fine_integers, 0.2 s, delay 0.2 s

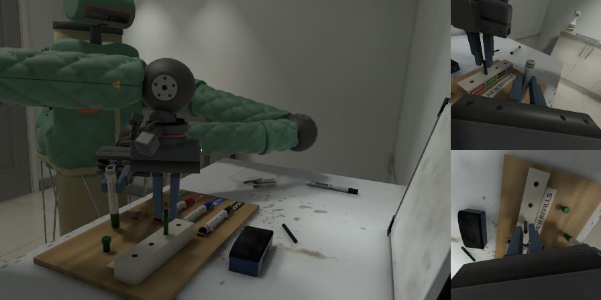R 829 5 88, 0 0 -100, -41 -91 0, 13. L 723 -64 107, 87 -43 -23, -44 -90 0, 15. Base. Camera 1359 -172 320, -86 46 -22, 46 89 5
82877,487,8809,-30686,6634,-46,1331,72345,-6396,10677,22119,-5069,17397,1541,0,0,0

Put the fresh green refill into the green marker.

82896,516,8796,-30695,6659,-17,731,72368,-6398,10657,22120,-5071,17399,41,-5,-5,0
